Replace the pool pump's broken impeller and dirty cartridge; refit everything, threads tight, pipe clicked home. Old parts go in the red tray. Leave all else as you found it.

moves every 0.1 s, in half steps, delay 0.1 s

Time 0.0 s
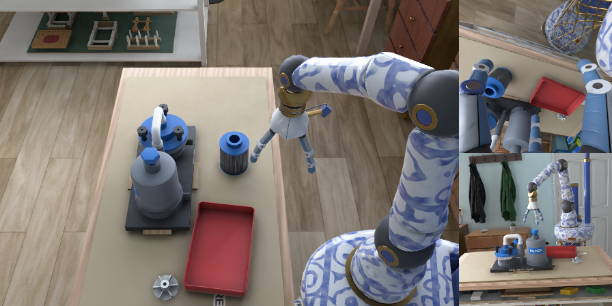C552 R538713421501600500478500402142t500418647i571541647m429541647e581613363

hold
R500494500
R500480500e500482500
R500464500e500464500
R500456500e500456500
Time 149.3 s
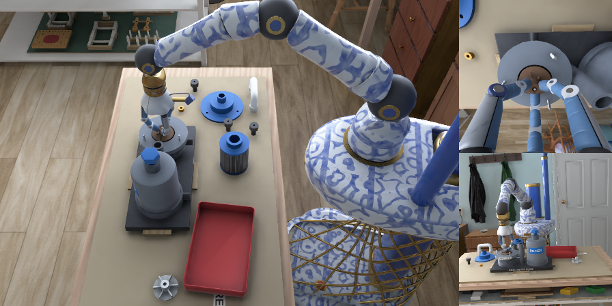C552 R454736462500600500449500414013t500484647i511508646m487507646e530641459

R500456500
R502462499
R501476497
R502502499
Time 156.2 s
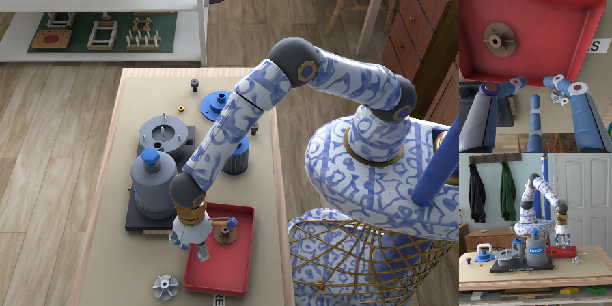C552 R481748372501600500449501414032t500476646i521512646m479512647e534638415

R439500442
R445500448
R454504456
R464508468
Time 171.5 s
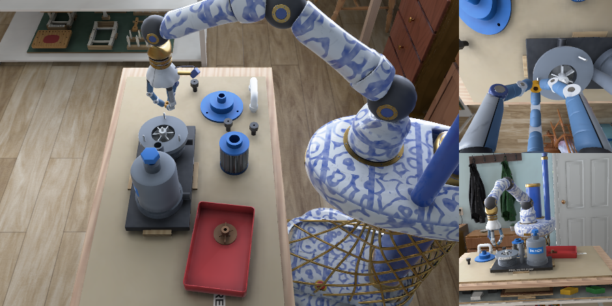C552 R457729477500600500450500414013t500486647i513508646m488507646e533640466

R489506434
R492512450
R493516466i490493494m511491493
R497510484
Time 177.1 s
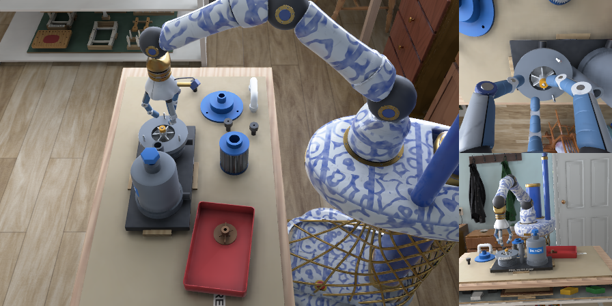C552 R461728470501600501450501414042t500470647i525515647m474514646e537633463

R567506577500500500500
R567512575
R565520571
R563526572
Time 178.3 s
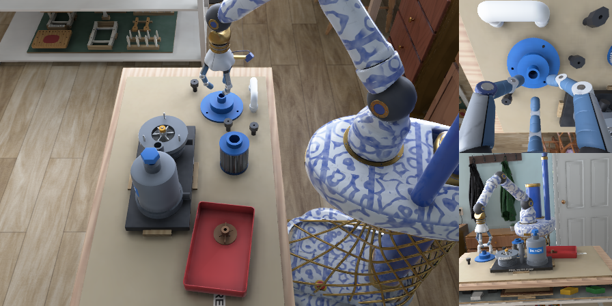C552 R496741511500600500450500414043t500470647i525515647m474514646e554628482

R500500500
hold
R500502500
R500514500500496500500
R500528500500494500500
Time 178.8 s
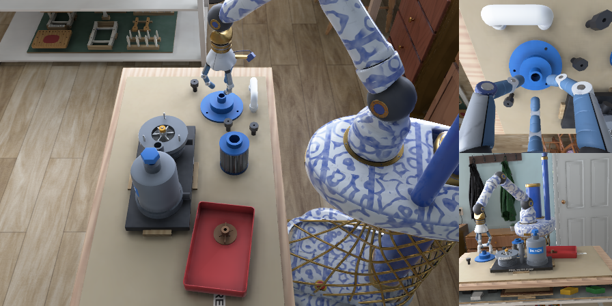C552 R497743512500600500451500413043t500470647i525515647m474514646e554629483

R500540500500494500500
R500546500500494500500
R500542500
R500530500
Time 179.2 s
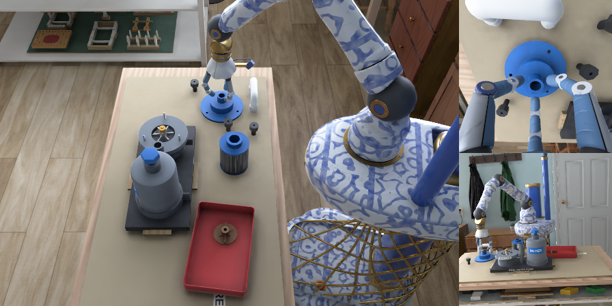C552 R497752512500600500454500411043t500470647i525515647m474514646e551633485

R500514500
hold
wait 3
R500500500t500505500i496497500m504498500
hold
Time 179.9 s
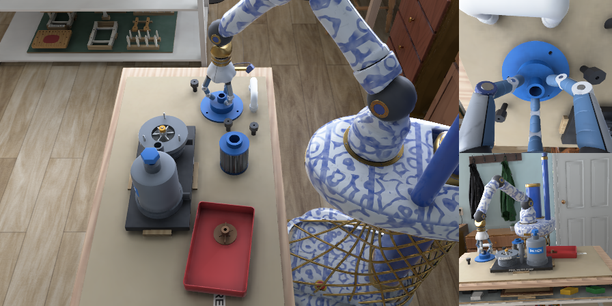C552 R497754512500600500454500411042t500471647i525515647m474514646e550635486

Rt500505500i496497500m504498500
Rt500505500i495498500m504498500
R499500498t500505500i495498500m504498500
Rt500505500i495498500m504498500
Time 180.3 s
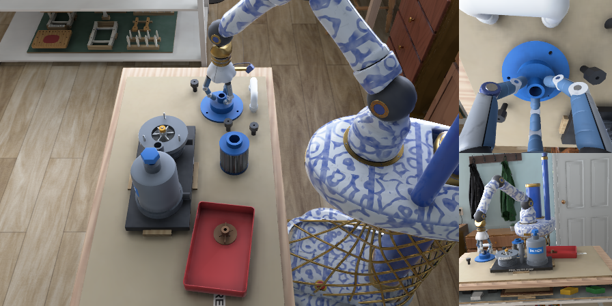C552 R497754512500600500454500411030t500477647i520512647m479512646e550635486

R500500500t500501500i495497500m504498500
Rt500505498i495497497m505498498
Rt500512494i486491492m514492493
R500496500t500519491i478487486m522488487
R500476500t500520490i477486485m523487486
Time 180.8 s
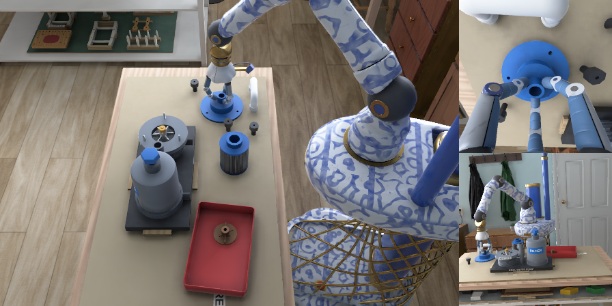C552 R497755511500600500454500411025t500479647i517510647m481511646e550635486

R500452500
R496428493t500518491
R486414482m521486487
R469416462500502500500i476487486
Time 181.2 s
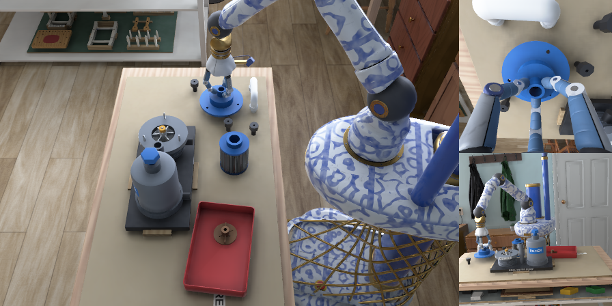C552 R496745511500600500454500411023t500481646i517510646m483511646e553630483

R455426447
R446434438500502500500
R443440434
R439444429500502500500
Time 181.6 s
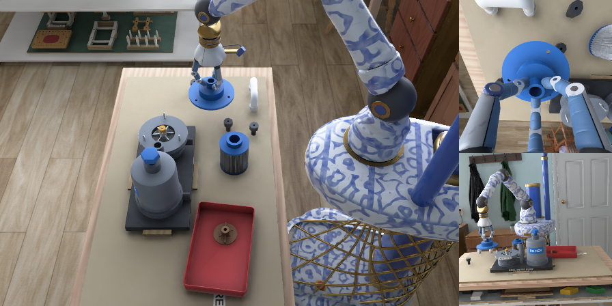C552 R488728500500600501453500412023t500481646i517510646m483510646e553624475

R437452428498504501500
R433460425
R433468423500502500500
R432474421500502500500
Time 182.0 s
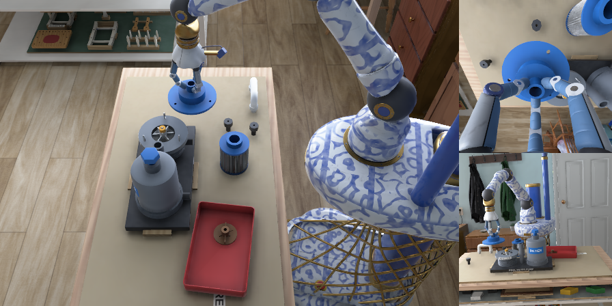C552 R474717484500600500451500413023t500481646i517510646m483510646e548624467

R433478423
R440486431500502500500
R450494445
R467510464499502503500
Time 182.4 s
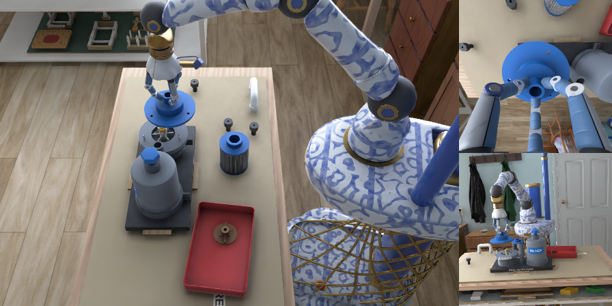C552 R459713467501600501450501414023t500481646i517510646m483510646e538631459

R484522482i476488486m521485487
R494514494
hold
hold
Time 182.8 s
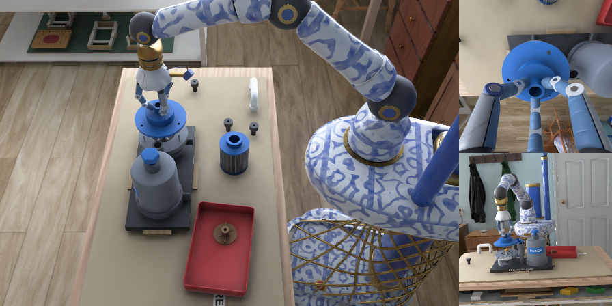C552 R455716462500600500449500414023t500481646i517510646m482510646e534635457

hold
R500500500
R500500500500502500500
R501504502500508500500
R501508502499514498500
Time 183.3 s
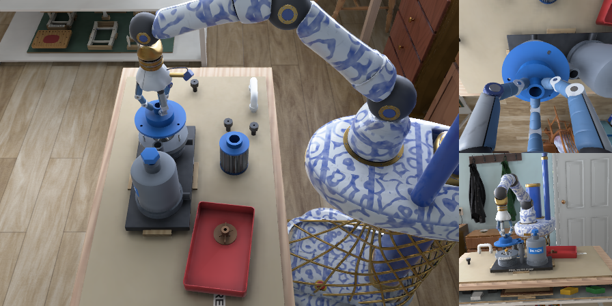C552 R454716462500600500448500415023t500481646i516510646m482510646e534635457

R501512502
R500516500500504500500
R500526500
R500536500
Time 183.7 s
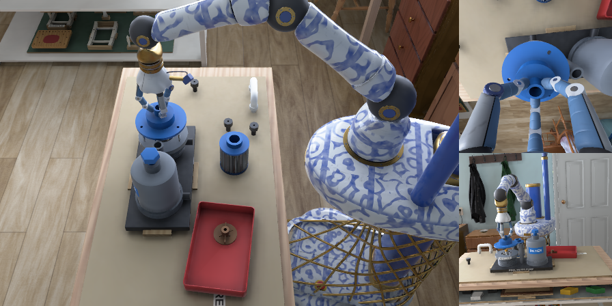C552 R455720462500600500443500418023t500481646i516510646m482510646e533636457

R500536500
R501528502i478487486m522486486
R501514502
hold
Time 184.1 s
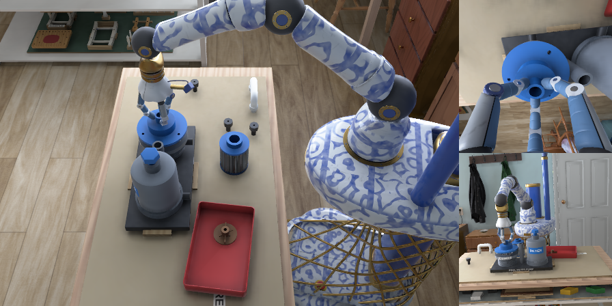C552 R454726462500600500443500418023t500481646i516510646m482510646e532638458

hold
hold
hold
R500508500
R500520500
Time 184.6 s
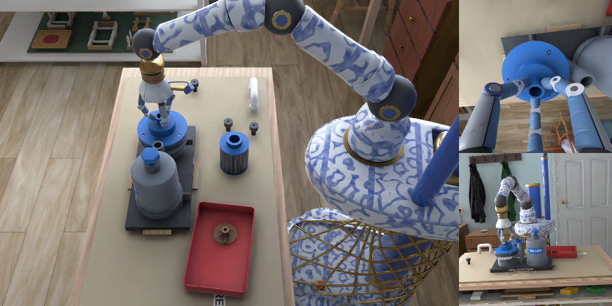C552 R454727463500600500443500418023t500481646i517510646m482510646e532638458

R500524500
R502522499
hold
R500502500
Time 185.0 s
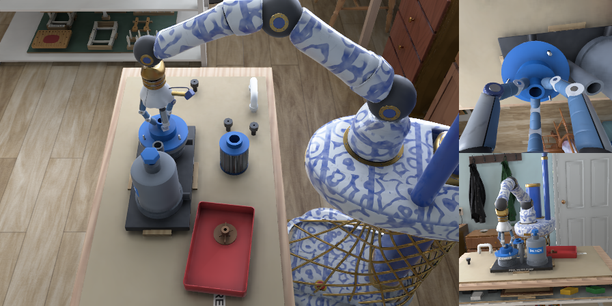C552 R455732463500600500443500418023t500481646i517510646m482510646e531640458

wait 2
Rt500509496i488493494m511492494
R500500500500502500500t500499500i499500500m501500500
Ri501500500m499500500
Rt500499500i501501500m499501500
Rt500498500i501501500m499500500
